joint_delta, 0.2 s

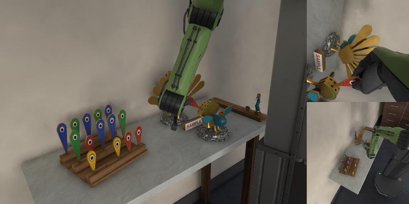R joints -54 32 88 -105 82, -195 -457 965, -94 11 -31, -12 -99 1, 0, tips 15 39 124, 24 54 125, 6 54 125, -10 37 60. Torso joints 938. Base. Camera 512 86 1317, -64 -67 -37, -71 71 -6

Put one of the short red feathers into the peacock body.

R503497489507500500t501509497i499495498m499495498r500500500 B500500500
